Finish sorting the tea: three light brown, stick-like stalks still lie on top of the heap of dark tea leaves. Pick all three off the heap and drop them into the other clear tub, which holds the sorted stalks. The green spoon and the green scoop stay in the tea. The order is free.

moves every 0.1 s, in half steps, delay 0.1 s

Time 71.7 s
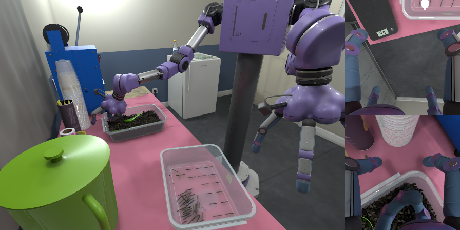C527 R407623469450586513570531565073t500425679i575500679m500518679r526500614 L580575336514598484420520557195t500610679i610500679m500390679r390500679

R499492499m500498500
R499492496
R499492496
R500494497m500500499
R500496500
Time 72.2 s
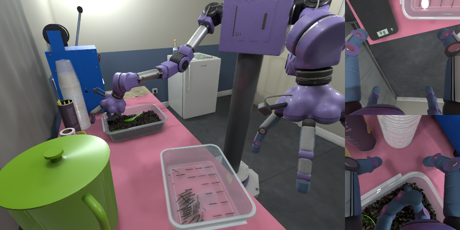C527 R406621469450586513569531565072t500425679i575500679m500517679r526500614 L580575336514598484420520557195t500610679i610500679m500390679r390500679

R500498500
hold
hold
R500502500
R501504501
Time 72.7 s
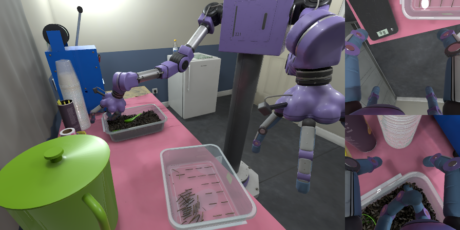C527 R406621469450586513569531565072t500425679i575500679m500517678r526500614 L580575336514598484420520557195t500610679i610500679m500390679r390500679

R501506504
R501508504
R500508503
R501508501
R501506501
